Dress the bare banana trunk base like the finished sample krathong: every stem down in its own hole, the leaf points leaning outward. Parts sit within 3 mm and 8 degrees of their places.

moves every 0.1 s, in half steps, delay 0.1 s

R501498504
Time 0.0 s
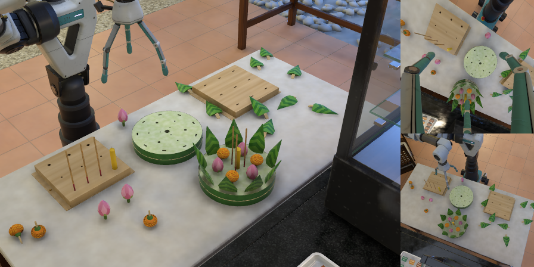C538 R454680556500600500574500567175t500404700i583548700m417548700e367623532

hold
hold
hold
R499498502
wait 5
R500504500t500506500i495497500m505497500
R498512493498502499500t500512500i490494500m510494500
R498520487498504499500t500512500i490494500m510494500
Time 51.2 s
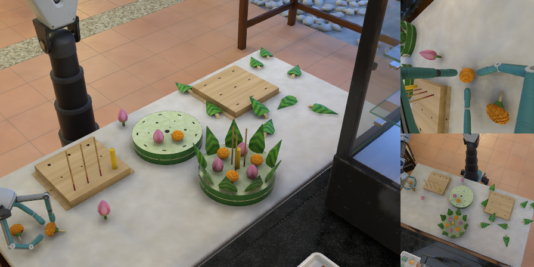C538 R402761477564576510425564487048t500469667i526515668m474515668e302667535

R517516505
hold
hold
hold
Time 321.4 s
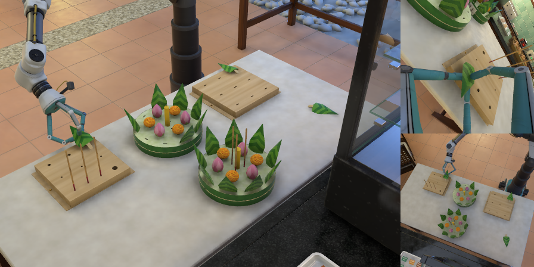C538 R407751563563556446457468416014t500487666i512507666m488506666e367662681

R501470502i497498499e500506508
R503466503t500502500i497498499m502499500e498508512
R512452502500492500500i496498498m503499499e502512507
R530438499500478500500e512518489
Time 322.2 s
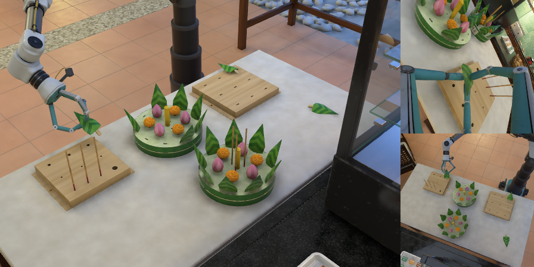C538 R419736563576557469485468406012t500488666i511507667m489506666e371662673

R551474499496448507500t500502499m504499498
R544478501494452506500m503500499
R542482500493454508500t500501500
R542486500493454510500t500501500i495497498
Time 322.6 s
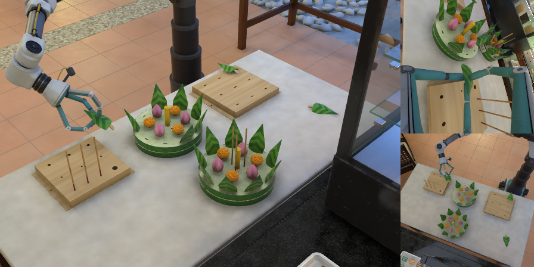C538 R427733563580559491515465407011t500488666i512507667m490506666e380660658

R542488500492454512500e575508427
R545488503490454514500e578516430
R552488501486448519500t500502499i495497497m503500498e586516430
R560490502483442522500m503500499
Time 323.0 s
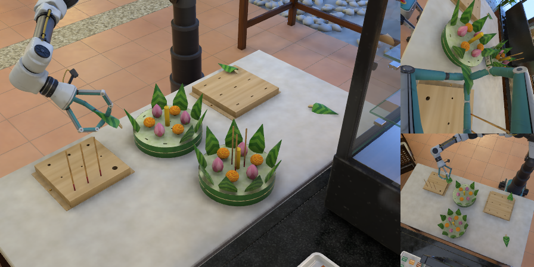C538 R434733564575565510543463418011t500488666i511507667m490506666e392661647

R572488497481436530500
R581486493476432537500m504500498
R590488492474432544500t500502499i494497496
R594494493473438548500i495497497
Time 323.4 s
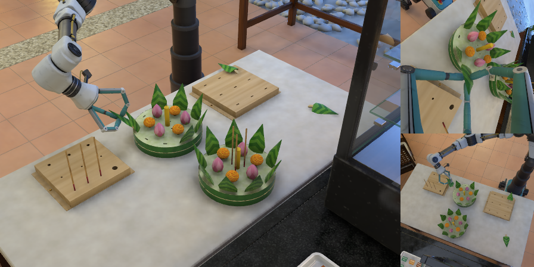C538 R446733563553581527578466448011t500488666i511507667m490506666e406663638

R585510495476452545500t500501500m503501499
R559532497484470531500
R531540501493486517500
R510530503t500501500
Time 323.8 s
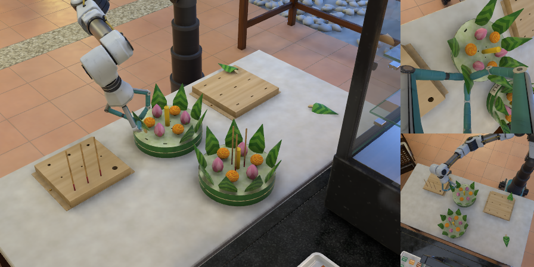C538 R456738562528592527593480470011t500488666i512507667m490506666e415666634

hold
R498500506498500499500
hold
hold
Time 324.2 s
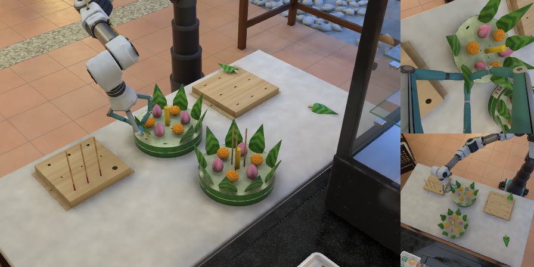C538 R456740562528592526594480471011t500488667i512507667m490506666e416666634

hold
R500500506503500505500
R498502508503500509500
R500504506503500509500
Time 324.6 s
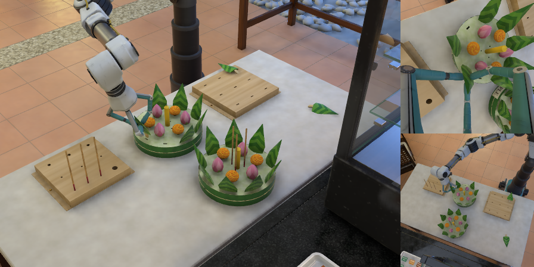C538 R455741562526593527594483471011t500488667i512507667m490506666e417667634

R500502506
Rm502501500
R498498506
hold
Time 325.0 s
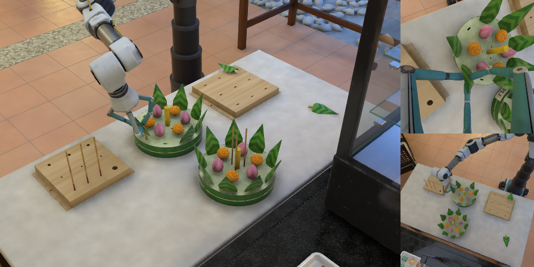C538 R455741562523593528594485470011t500488667i511507667m490506666e418667633

hold
R501498504499500502500
R500500506497500503500
R500502506
R500506506
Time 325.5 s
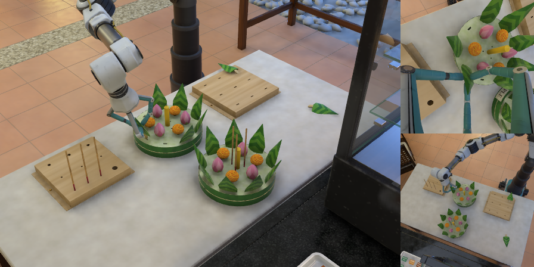C538 R455742562522594528595486471011t500488667i511507667m490506666e417667634

R501508504
R501510504
R501510504
R499510504
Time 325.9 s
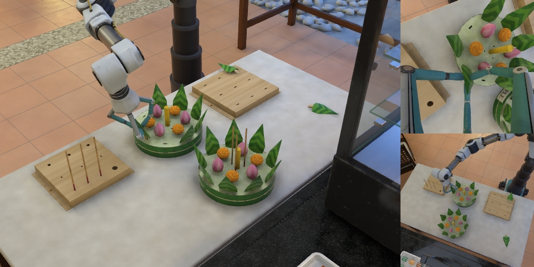C538 R455744562522594527595486471012t500488667i511507667m490506666e418668634

R501512504
R501512504
R501510504
R498510506
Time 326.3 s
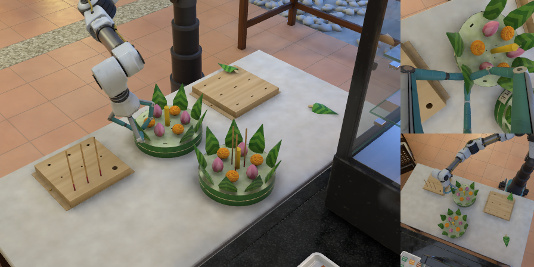C538 R455747562522594527595486471012t500488667i511507667m490506666e419669634

R498506506
hold
R501500504
Rt500501499m503500499
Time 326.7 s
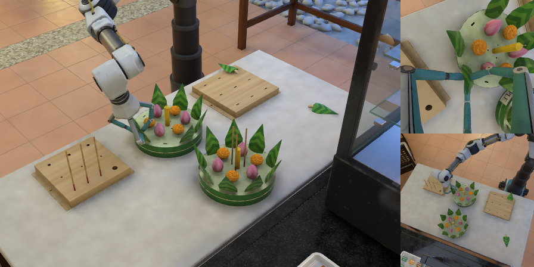C538 R455748562522594527595486471012t500488667i511507667m490506666e420669634

Rt500502499i494497497m504500499
hold
Rt500501500i497498499m502500500
Rt500499500i499500500m499500500
Ri501500500m499501500
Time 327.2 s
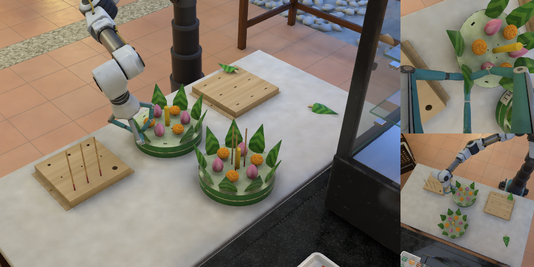C538 R455748562522594527595486471012t500488667i512507667m490506666e420669634

Rt500498500i501501500m498501500
Rt500497500i502501500m498502500
Rt500497500i502502500m497502500
Rt500495500i504502500m495503500
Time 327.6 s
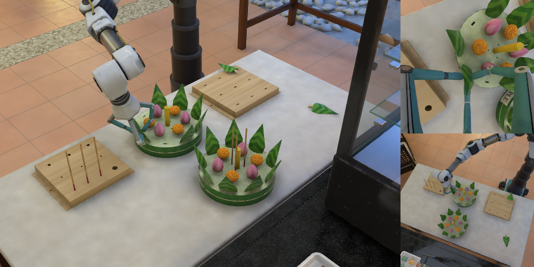C538 R455748562522594527595486471018t500485667i514508667m487508666e420669634

Rt500496501m496502501
Ri502501501
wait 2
Rm499500500
hold
R500496506
hold
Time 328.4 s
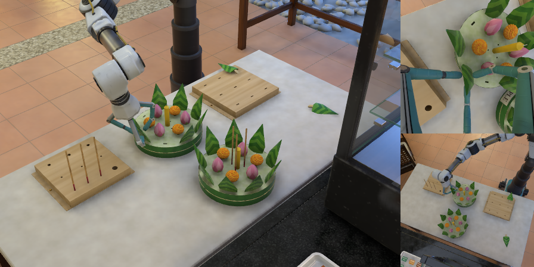C538 R455748562522594527595486471026t500481667i517510668m483510667e420669634

hold
R492470498t500501499i498499499m501500499
R492442491t500504498i495497498m504498498
R509418497502502501500t500501500i499499499m501500500
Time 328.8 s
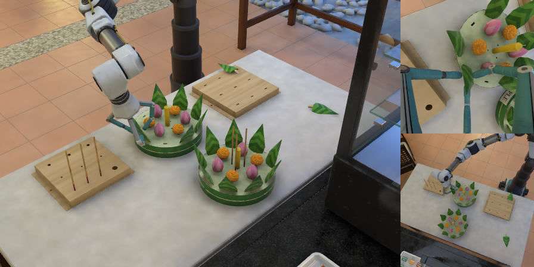C538 R454745561522594527595486471023t500482666i515509667m484509666e419668633

R540414512504504501500t500503499i497498498m503498499
R579432535507506504500t500499501i502501501m499500501
R610452552509506505500m499500501e521506494
R629472564508506507500i502501502e531516495
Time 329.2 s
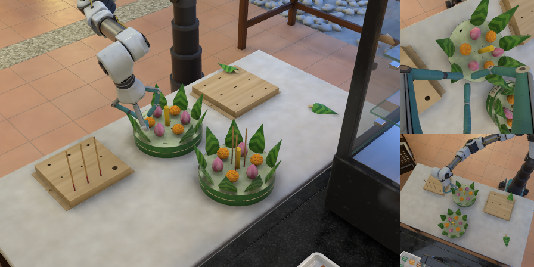C538 R465733565521593529594489467021t500483667i515509667m485508667e420666632

R636480567508506507500e534508492
R636486569508506507500e541508489
R636488569506506508500e550508488
R636490569506504508500e555502485
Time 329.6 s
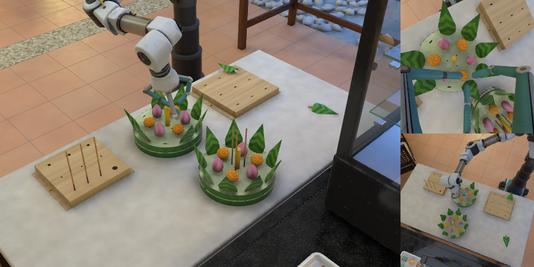C538 R488730577517593533593496464023t500482667i516509668m484509667e426668631

R636492569503504509500e563504486
R636494569501504511500
R636498569498506512500
R636500569495506511500e578504490
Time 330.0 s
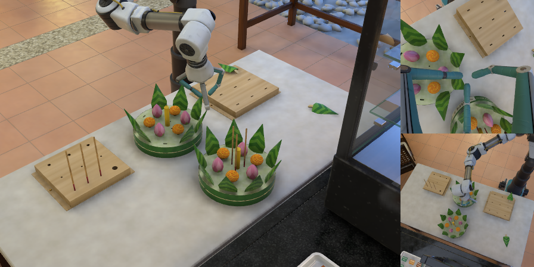C538 R512730588512594533592502461023t500482667i516509668m484509667e438670629

R636504569493506510500e582502492
R634508568491506510500e587504497
R635514571488504511500
R634520568486506510500
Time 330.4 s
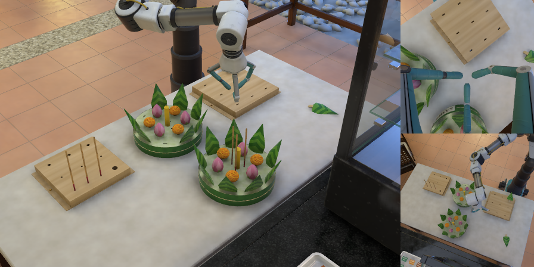C538 R535732600506596528590507458023t500482667i516509668m484509667e453671629

R634526568485506508500
R630534567483506507500
R629540564482506505500
R627546562480506504500
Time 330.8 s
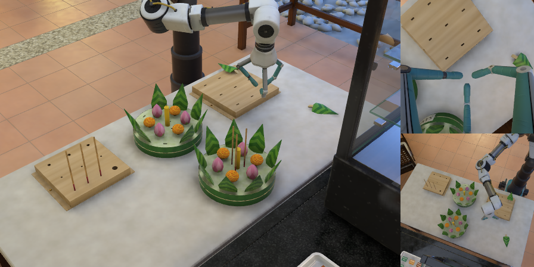C538 R558738610501598519589508454023t500482667i516509668m484509667e472674633

R626552561480506502500
R622558560480506502500
R620562558480506502500
R616568552481504500500
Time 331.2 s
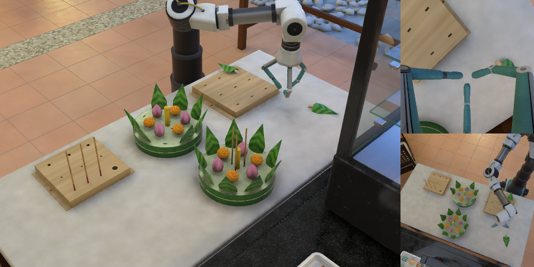C538 R579748620500600508587504450023t500482667i516509668m484509667e492677643

R608570543484504499500
R584568528488502498500
R558558509492502498500
R529538501
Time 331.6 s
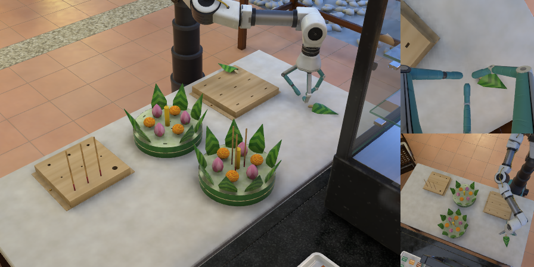C538 R595760625499600501586501449023t500482667i516509668m484509667e509676655

hold
R502502501
hold
R498498501498500499500
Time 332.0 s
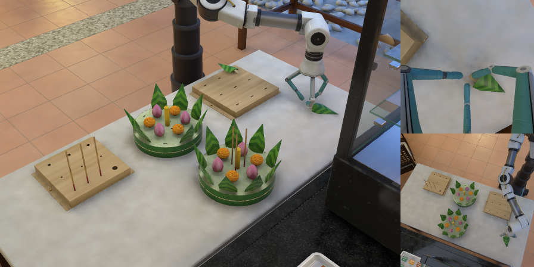C538 R597763624500600500586500448023t500482667i516509668m484509667e511676657

hold
hold
hold
R501502502
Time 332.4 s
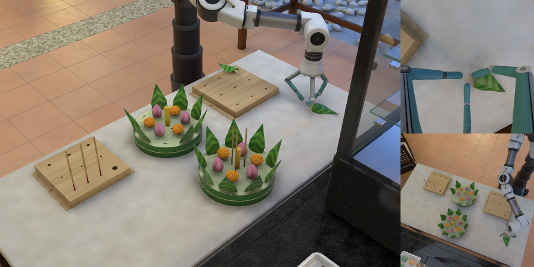C538 R597763624500600500586500448023t500482667i516509668m484509667e511677657

R503506503
R506508502
R506510502
R506510502
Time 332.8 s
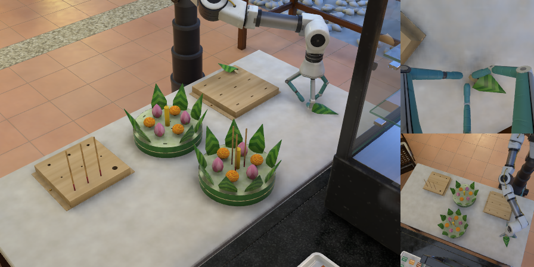C538 R597764624500600500586500448023t500482667i516509668m484509667e513676658

R506510502
R504506499
R504506499
R504504501
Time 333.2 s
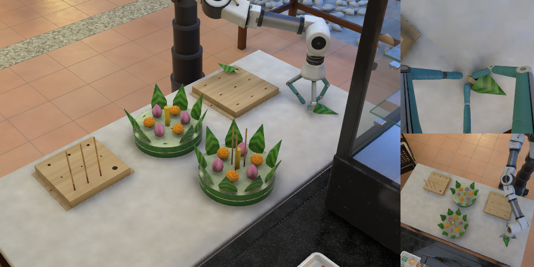C538 R599766623500600500586500448023t500482667i516509668m484509667e516675661

R502504501
R499502502
R499502502
R499502504
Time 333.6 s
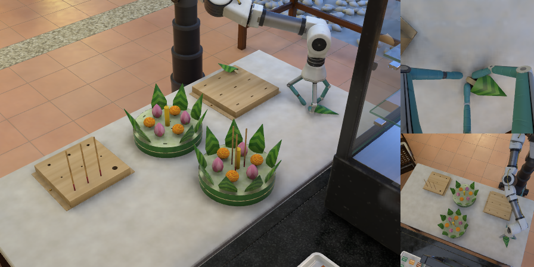C538 R599768623500600500586500449023t500482667i516509668m484509667e517674662

R499504504
hold
R499496504
Rt500499501
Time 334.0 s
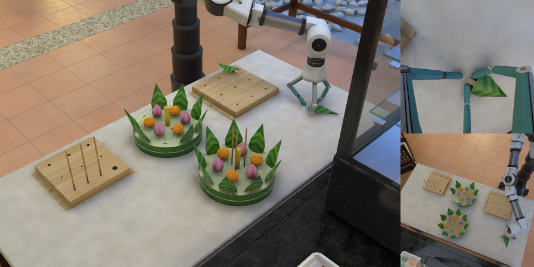C538 R599768623500600500586500449022t500483667i516509668m484509667e518674662

hold
Rt500499501
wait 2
Rt500501501i498499500m501500501
Rt500505500i495498500m504498500
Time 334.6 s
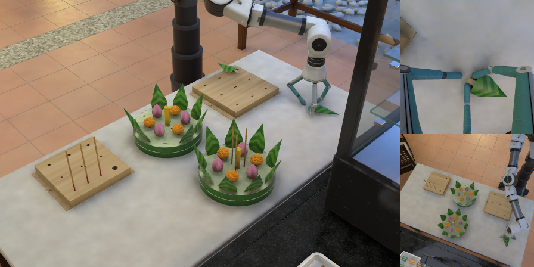C538 R599768623500600500586500449022t500482668i515509668m484509667e518674662

Ri495498500
Rt500505500i495497500m504498500
Rt500505500i496497500m504498500
Rt500505500i500500499m500501500
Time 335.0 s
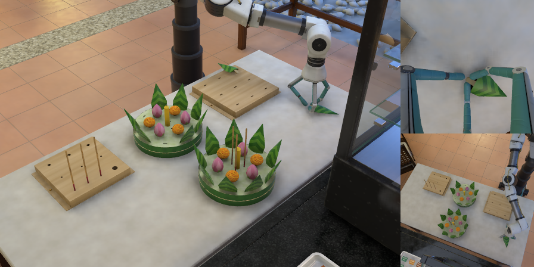C538 R599768623500600500586500448011t500489667i510505668m488506668e517674662

Rt500505500i501501499m500501499
Rt500505500
Rt500505500
Rt500500499i497499499m502499499
